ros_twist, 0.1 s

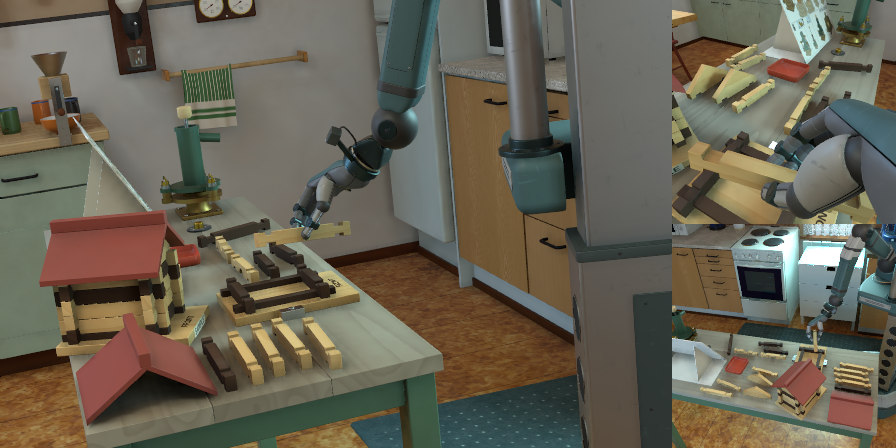R 183 551 124, -36 49 -79, 86 50 -9, 12, tips 14 34 124, 23 61 125, 6 61 125. Base. Camera -1478 316 550, 96 10 -24, 8 -99 -11

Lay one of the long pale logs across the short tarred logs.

twist: {linear: {x: 0.044, y: 0.063, z: -0.020}, angular: {x: 0.00, y: 0.13, z: -0.17}}
gripper: {position: 0.000}
thumb: {thumb_x: 0.000, thumb_y: 0.000, thumb_z: 0.000}
index: {index_x: 0.000, index_y: 0.000, index_z: 0.000}
middle: {middle_x: 0.000, middle_y: 0.000, middle_z: 0.000}
cmd_vel: {linear: {x: 0.000, y: 0.000}, angular: {z: 0.00}}
